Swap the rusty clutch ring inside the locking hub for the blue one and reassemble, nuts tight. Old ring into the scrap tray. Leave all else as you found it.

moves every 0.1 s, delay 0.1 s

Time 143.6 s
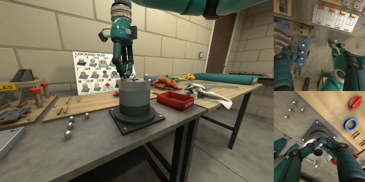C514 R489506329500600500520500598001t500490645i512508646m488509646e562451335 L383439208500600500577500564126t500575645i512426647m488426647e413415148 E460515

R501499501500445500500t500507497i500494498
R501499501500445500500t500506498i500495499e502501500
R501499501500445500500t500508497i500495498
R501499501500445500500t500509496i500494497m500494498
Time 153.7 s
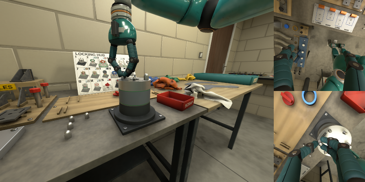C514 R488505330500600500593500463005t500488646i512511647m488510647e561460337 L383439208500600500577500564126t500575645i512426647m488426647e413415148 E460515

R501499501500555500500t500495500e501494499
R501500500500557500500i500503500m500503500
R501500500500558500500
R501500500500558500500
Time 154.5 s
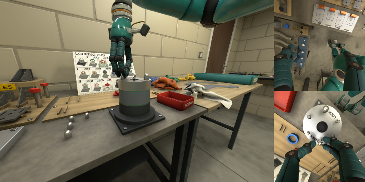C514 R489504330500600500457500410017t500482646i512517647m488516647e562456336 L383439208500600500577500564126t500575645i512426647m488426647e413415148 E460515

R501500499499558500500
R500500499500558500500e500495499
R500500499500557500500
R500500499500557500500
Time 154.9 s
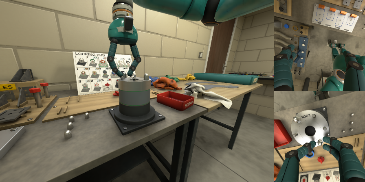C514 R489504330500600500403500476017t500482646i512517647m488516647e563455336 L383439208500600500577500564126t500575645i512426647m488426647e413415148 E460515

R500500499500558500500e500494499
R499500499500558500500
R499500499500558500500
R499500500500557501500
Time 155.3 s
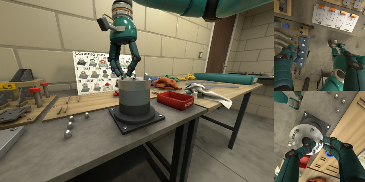C514 R489504329500600500419500559017t500482646i512517647m488516647e563452336 L383439208500600500577500564126t500575645i512426647m488426647e413415148 E460515

R499500500500557501500
R499500500500558500500e500495499
R499500499500558500500
R499500499500558500500
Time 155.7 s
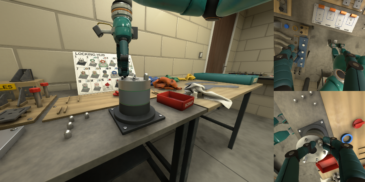C514 R489504329500600500493500600017t500482646i512517647m488516647e563451335 L383439208500600500577500564126t500575645i512426647m488426647e413415148 E460515

R499502500500557500500e498495499
R499502501500554500500t500505500i500495500m500496500
R499500500500534500500t500506500m500495500
R500500500i500494500m500495500
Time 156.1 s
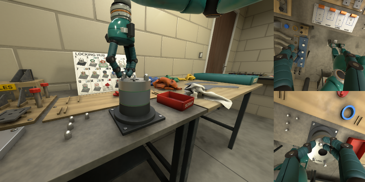C514 R488505329500600500570500571016t500483646i512516647m488516647e562449335 L383439208500600500577500564126t500575645i512426647m488426647e413415148 E460515

Rt500506500i500494500m500495500
R500500500500500500500t500506500i500494500m500495500
R500500500t500506500i500494500m500495500
Rt500500499i500500499m500494499
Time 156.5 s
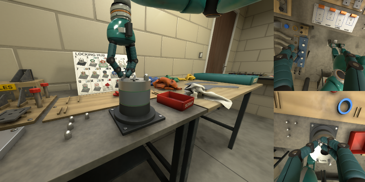C514 R488505329500600500577500564004t500489646i512510647m488511647e562449335 L383439208500600500577500564126t500575645i512426647m488426647e413415148 E460515

Rt500504498i500496498m500497499
Rt500508496i500493497m500495497
Rt500512495i500491496m500493496
R500500500500496500500t500509496i500493497m500495497
R500500500500476500500m500495498
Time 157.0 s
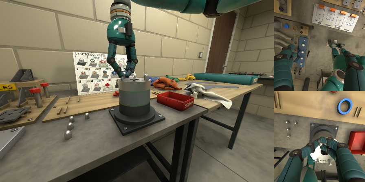C514 R488505329500600500577500564001t500491646i512509647m488509646e562449335 L383439208500600500577500564126t500575645i512426647m488426647e413415148 E460515

R501500499500454500500t500509496
R501500499500444500500m500494498
R501500500500443500500e501501500
R502499501500443500500t500510496i500492497m500493497
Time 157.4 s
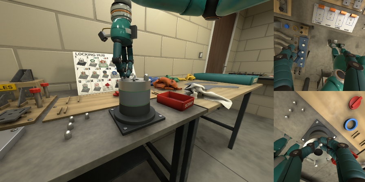C514 R489505329500600500520500598001t500491646i512509647m488509647e562451335 L383439208500600500577500564126t500575645i512426647m488426647e413415148 E460515

R501499501500442500500t500511495m500492497
R501500501500442500500
R501500501500442500500i500492497
R500500501500442500500m500493497e501500500
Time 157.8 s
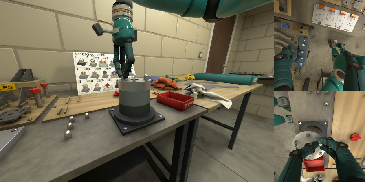C514 R489505329500600500437500578001t500491646i512508647m488508646e563453336 L383439208500600500577500564126t500575645i512426647m488426647e413415148 E460515

R500500502500443500500
R500499502500443500500
R499500502500442500500
R499500501500442500500
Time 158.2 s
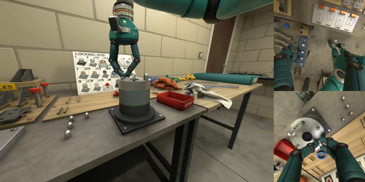C514 R490505330500600500400500503001t500491646i512508647m488508646e563453336 L383439208500600500577500564126t500575645i512426647m488426647e413415148 E460515

R499499501500442500500
R498500501500442499500e498502501
R498500501500442500500
R498499500500443500500
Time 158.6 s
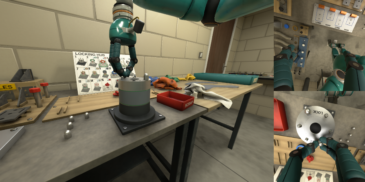C514 R489505330500600500434500425000t500491646i512508647m488508646e563455336 L383439208500600500577500564126t500575645i512426647m488426647e413415148 E460515

R498500500500443500500
R498500500500442500500e497503501
R498499499501442500500
R498499499501442500500
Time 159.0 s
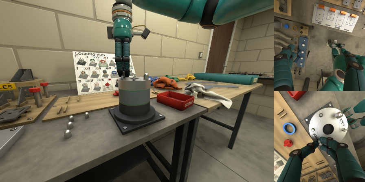C514 R489504330500600500515500401000t500491646i512508647m488508646e562457337 L383439208500600500577500564126t500575645i512426647m488426647e413415148 E460515

R498500499500442500500e498502500
R499500498500443500500
R499500498500447500500
R499500499500466500500
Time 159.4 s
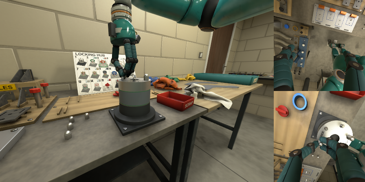C514 R488505330500600500585500447000t500491646i512508647m488508646e561459337 L383439208500600500577500564126t500575645i512426647m488426647e413415148 E460515

hold
hold
hold
R500500500500499500500t500506498i500496499m500496499
Rt500499500i500499500m500499500
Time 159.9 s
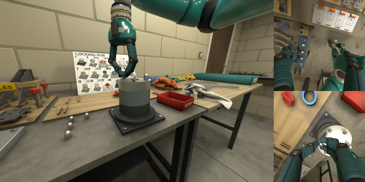C514 R488505330500600500594500465000t500491646i512508647m488508646e561460337 L383439208500600500577500564126t500575645i512426647m488426647e413415148 E460515

R501500499t500498500i500501500m500502500
R501500499500505500500t500497500i500503500m500503500
R501500500500525500500t500497500i500504500m500504500
R500499501500546500500t500494500i500508500m500508500e500493499
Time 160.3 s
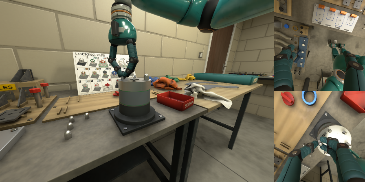C514 R488505330500600500593500463004t500488646i512510647m488510647e561460337 L383439208500600500577500564126t500575645i512426647m488426647e413415148 E460515

R500499501500556500500t500494499i500508499m500506500
R501499500500557500500t500496499i500507499m500504500
R502500500500558500500i500502500
R501500500500558500500i500499500
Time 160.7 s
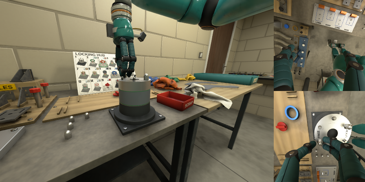C514 R488504330500600500541500409017t500482645i512517647m488516647e562458337 L383439208500600500577500564126t500575645i512426647m488426647e413415148 E460515

R501500500500557500500e502494499
R501500500500557500500
R501500500500558501500
R501500499500558501500
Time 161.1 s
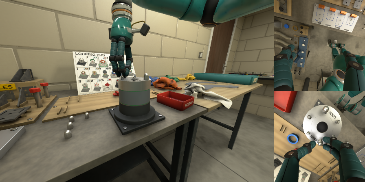C514 R489504330500600500457501410018t500482645i512517647m488517647e562456336 L383439208500600500577500564126t500575645i512426647m488426647e413415148 E460515

R501500499499558500500e501496499
R500500499499557500500
R499500499500557500500
R500501499500558500500e500495499
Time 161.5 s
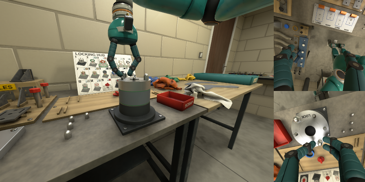C514 R489504330500600500403500476018t500482645i512517647m488517647e563454336 L383439208500600500577500564126t500575645i512426647m488426647e413415148 E460515

R500500499500558500500
R500499499500558500500
R499500499500558500500
R499500500500557500500e500495499
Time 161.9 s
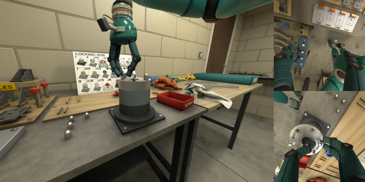C514 R489504329500600500419500559018t500482645i512517647m488517647e563453336 L383439208500600500577500564126t500575645i512426647m488426647e413415148 E460515

R499500500500557500500
R499500500500558500500
R499501499500558500500
R499500499501557500500e500495499
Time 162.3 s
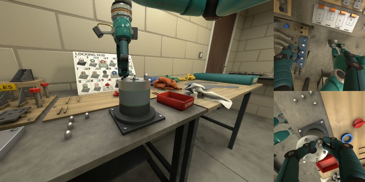C514 R489505329500600500493500600018t500482645i512517647m488517647e562451336 L383439208500600500577500564126t500575645i512426647m488426647e413415148 E460515

R499500500501557500500
R499500501500554501500t500503500i500496500m500496500
R499501500500534501500t500504500i500495500m500495500
R500500500500512500500i500495500m500495500
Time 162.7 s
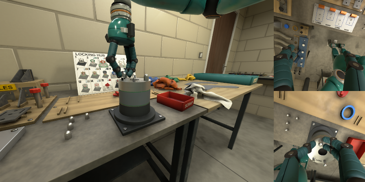C514 R488505329500600500570500571017t500482645i512516647m488516647e562450335 L383440208500600500577500564126t500575645i512426647m488426647e413415148 E460515

Rt500504500i500495500m500495500
Rt500504500i500495500m500495500
Rt500504501i500495500m500494500
Rt500504501i500499500m500494500
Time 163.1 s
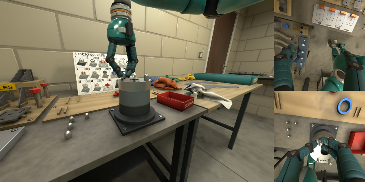C514 R488505329500600500577500563006t500487645i512511647m488511647e562450335 L383439208500600500577500564126t500575645i512426647m488426647e413415148 E460515

Rt500501500i500498499m500498499
Rt500504498i500495498m500496498
Rt500507495i500492496m500494496
R500500500500496500500t500506496i500493497m500494497
R500499499500477500500t500507497i500493498m500493498e501499500
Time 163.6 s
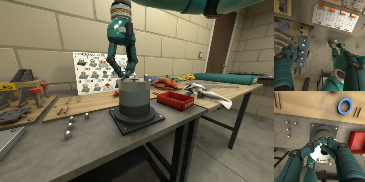C514 R488505329500600500577500564002t500489645i512509647m488508647e562450335 L383439208500600500577500564126t500575645i512426647m488426647e413415148 E460515

R500499499500457500500m500494498
R501499499500448500500
R501499500500446500500t500508497i500492497m500493497e500502500
R501499500500445500500t500509496m500492497
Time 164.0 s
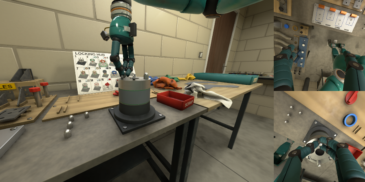C514 R489504329500600500533500594001t500490645i512508647m488508647e562450335 L383438208500600500577500564126t500575645i512426647m488426647e413415148 E460515

R501499500500445500500t500510495
R501498500500446500500i500492497
R501498500500446500500e500501500
R501498501500446500500t500510496
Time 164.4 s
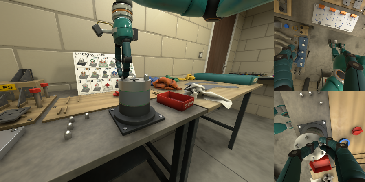C514 R489505329500600500453500588001t500490645i512508647m488507647e563452336 L383439208500600500577500564126t500575645i512426647m488426647e413415148 E460515

R500498501500445500500
R500498501500445500500
R500498501500446500500e499500500
R500498501501446500500
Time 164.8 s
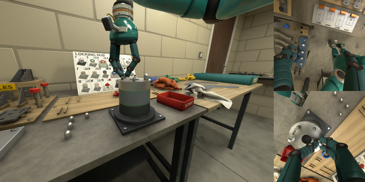C514 R489505329500600500403500526001t500490645i512508647m488507647e563454336 L383439208500600500577500564126t500575645i512426647m488426647e413415148 E460515

R500498501501446500500
R499498501500446499500
R499498501500445499500
R499498501500445500500e499500500
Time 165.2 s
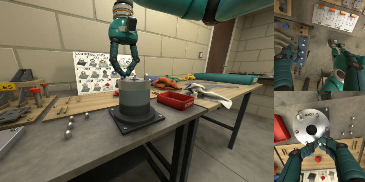C514 R489504330500600500415500447001t500490645i512508647m488507647e563455336 L383439208500600500577500564126t500575645i512426647m488426647e413415148 E460515

R499499500500446500500
R499500500500446500500
R499501500500445499500
R498499500500445500500
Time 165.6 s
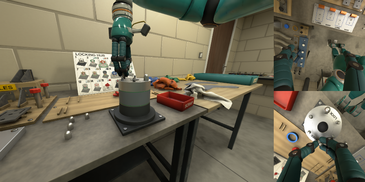C514 R489504330500600500482500402000t500490645i512508647m488507647e562457336 L383440208500600500577500564126t500575645i512426647m488426647e413415148 E460515

R499499500500450500500
R500500500500469500500
R499500500500489500500
hold
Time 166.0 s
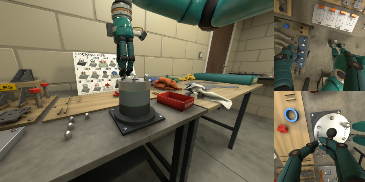C514 R489504330500600500547500412000t500490645i512508647m488507647e561459337 L383440208500600500577500564126t500575645i512426647m488426647e413415148 E460515

hold
R500497500
R499493499500501500500t500509496i500493497m500494497e500492499
R495488495501506500500t500508496e495492500
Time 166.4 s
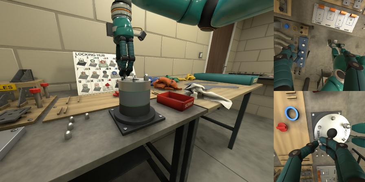C514 R488503330500600500549500413000t500490645i512508647m488507647e561459337 L383439208500600500577500564126t500575645i512426647m488426647e413415148 E460515

R489485489500513500500i500494497e486494501
R480490480500527500500e475494501
R473496474500541500500t500507497m500495498
R471508472500546500500
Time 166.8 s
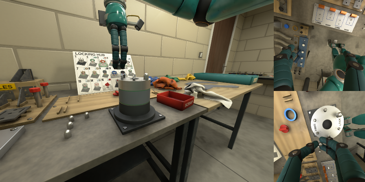C514 R483498325500600500528500404001t500490645i512508647m488507647e555455337 L383439208500600500577500564126t500575645i512426647m488426647e413415148 E460515

R472519476500546500500
R477529484500542501500
R481538490499538501500i500495498
R483544493499536500500e484517500
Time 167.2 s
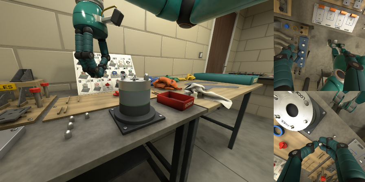C514 R471505315500600501462501407001t500490645i512508647m488507647e542457337 L383439208500600500577500564126t500575645i512426647m488426647e413415148 E460515

R484544494500534500500
R486543495500530501500
R490541496500525501500
R495533498500517501500
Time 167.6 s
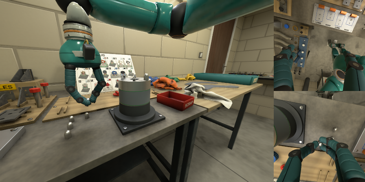C514 R464525313500600500422500437001t500490645i512508647m488507647e534466337 L383439208500600500577500564126t500575645i512426647m488426647e413415148 E460515

R498523499500508501500
R500515500500503500500
R500510500
R500507500
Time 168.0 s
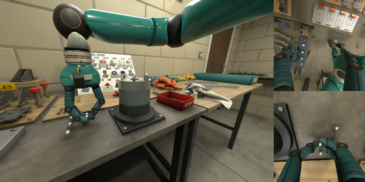C514 R463536312500600500413500451001t500490645i512508647m488507647e533472337 L383439208500600500577500564126t500575645i512426647m488426647e413415148 E460515

R500505500
hold
hold
Rt500505498i500496499m500496499
